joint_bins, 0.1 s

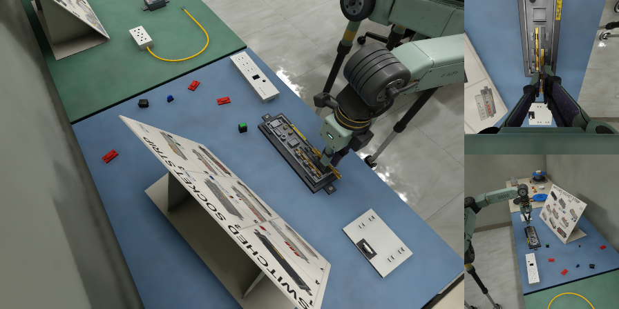R joints -103 104 79 98 75 98 79, 532 398 89, 0 1 -100, -97 -24 0, 4. Torso joints 583. Base. Camera 825 627 632, -14 -49 -86, -95 31 -2

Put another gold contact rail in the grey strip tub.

128 127 129 134 129 126 122 0 128 128 128 128
